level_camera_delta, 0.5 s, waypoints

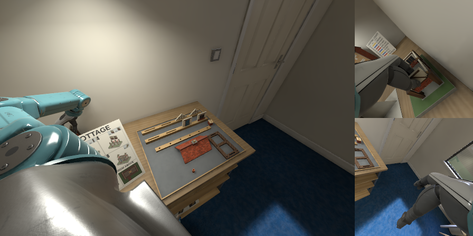R 407 310 59, 0 100 0, 68 0 73, 96, tips 15 -12 123, 21 106 124, 4 106 125. L -563 492 439, -5 100 -3, 89 6 45, 1, tips 15 -40 125, 21 -56 126, 4 -56 126. Base. Head 43 41. Camera 619, 0 66 75, 100 0 0

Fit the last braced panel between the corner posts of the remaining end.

R500500500 L501538500500500500499t502486495i499509496m501506497 E499500
